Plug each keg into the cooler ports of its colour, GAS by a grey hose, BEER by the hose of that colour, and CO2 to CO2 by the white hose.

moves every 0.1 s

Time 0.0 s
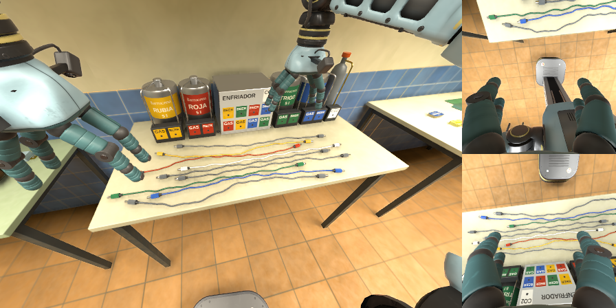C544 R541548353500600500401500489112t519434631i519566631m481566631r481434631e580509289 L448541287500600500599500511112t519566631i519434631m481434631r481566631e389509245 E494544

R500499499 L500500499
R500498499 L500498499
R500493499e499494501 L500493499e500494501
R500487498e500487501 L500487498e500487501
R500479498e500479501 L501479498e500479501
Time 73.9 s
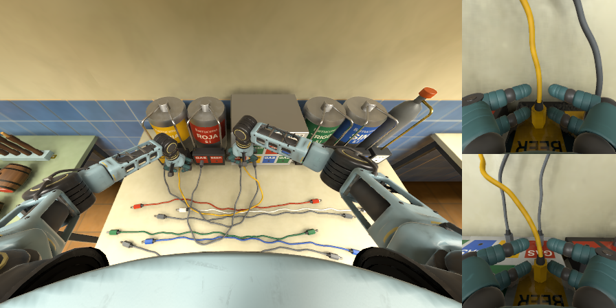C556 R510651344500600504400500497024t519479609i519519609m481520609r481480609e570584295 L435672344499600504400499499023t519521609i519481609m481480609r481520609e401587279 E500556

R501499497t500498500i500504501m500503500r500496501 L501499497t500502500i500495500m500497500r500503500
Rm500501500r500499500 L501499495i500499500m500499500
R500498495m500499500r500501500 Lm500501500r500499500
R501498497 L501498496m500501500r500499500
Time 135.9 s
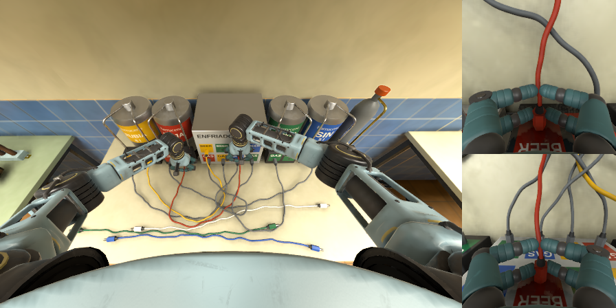C556 R507650347500600505400501495001t519492608i519509608m481515609r481489604e566582299 L441671345499600505400499500000t519508608i519491608m481486608r481515608e404589282 E500556

hold
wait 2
R500500501t500512489i500481482m500480481r500514490 Lt500488489i500518483m500517485r500481484
Rt500502495i500492492m500489490r500505497 L501500502t500497495i500508492m500509493r500490492
Rt500491500i500506499m500501498r500494503 Lt500509500i500493499m500497500r500501499
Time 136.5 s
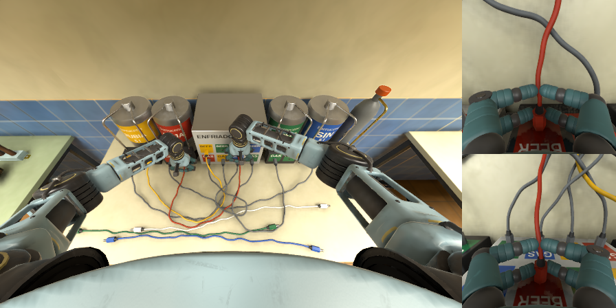C556 R507650346500600504400501495001t519492608i519509608m481515609r481489604e567583298 L441671345499600504400499500001t519508608i519491608m481486608r481515608e404589281 E500556

R501499502t500487501i500512501m500506500r500490505 L501500503t500513501i500488501m500493501r500506501
R501499501t500486502i500514502m500506500r500490505 Lt500514502i500486502m500492502r500506502
Rt500492501m500506500r500492504 L501500500i500490502m500493502r500506502
R501500496t500497500i500504500m500503500r500497501 Lt500503500i500496501m500497501r500503501
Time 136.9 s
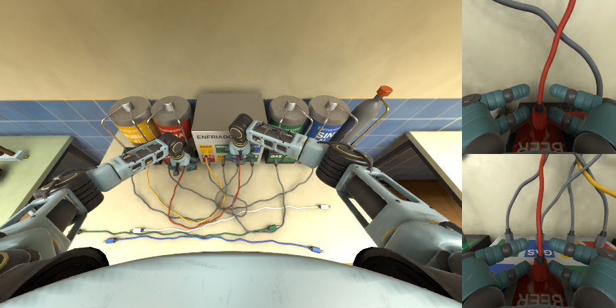C556 R507650346500600504400501495026t519478609i519521609m481521609r481479609e567582297 L441671344500600504400500500026t519522609i519480609m481479609r481521609e404589280 E500556

R501499495m500501500 L501498495t500499500r500501500
R501499495t500501500i500499500m500499500 L500498495m500501500r500499500
R501498497m500499500r500501500 L500497496
R501493496e503495502 L500490496
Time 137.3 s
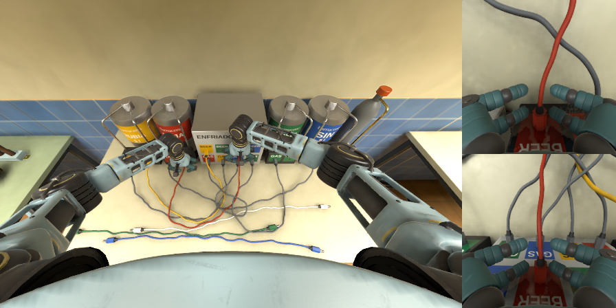C556 R507650345500600504400501495027t519478609i519522609m481522609r481478609e567582297 L441671344500600504400500500026t519521609i519479609m481478609r481522609e404589280 E500556

R501485494 L499480493
R503476487500503500500 L494467486500496500500
R506470479500507500500 L486459477500491500500e469481485
R511473469500514501500 L474456467499483499500e461476476
